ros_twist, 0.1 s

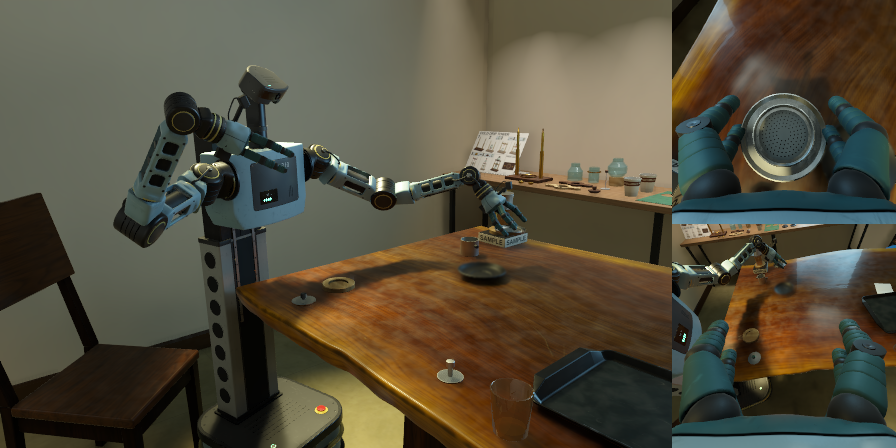R 407 -291 468, 26 84 -48, 94 -34 -9, 112, tips 19 -66 131, 19 66 131, -19 66 131, -19 -66 131. L 656 555 139, 70 5 -72, 6 -100 0, 92, tips 19 54 131, 19 -54 131, -19 -54 131, -19 54 131. Base. Camera 1267 -1127 609, -61 75 -25, 78 62 -5

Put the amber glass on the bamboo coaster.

right_twist: {linear: {x: 0.002, y: -0.003, z: -0.002}, angular: {x: 0.00, y: 0.00, z: 0.00}}
right_gripper: {position: 0.112}
right_thumb: {thumb_x: 0.000, thumb_y: 0.000, thumb_z: 0.000}
right_index: {index_x: 0.000, index_y: 0.000, index_z: 0.000}
right_middle: {middle_x: 0.000, middle_y: 0.000, middle_z: 0.000}
right_ring: {ring_x: 0.000, ring_y: 0.000, ring_z: 0.000}
left_twist: {linear: {x: 0.000, y: 0.000, z: 0.000}, angular: {x: 0.00, y: 0.00, z: 0.00}}
left_gripper: {position: 0.092}
left_thumb: {thumb_x: 0.000, thumb_y: 0.000, thumb_z: 0.000}
left_index: {index_x: 0.000, index_y: 0.000, index_z: 0.000}
left_middle: {middle_x: 0.000, middle_y: 0.000, middle_z: 0.000}
left_ring: {ring_x: 0.000, ring_y: 0.000, ring_z: 0.000}
cmd_vel: {linear: {x: 0.000, y: -0.034}, angular: {z: 0.11}}
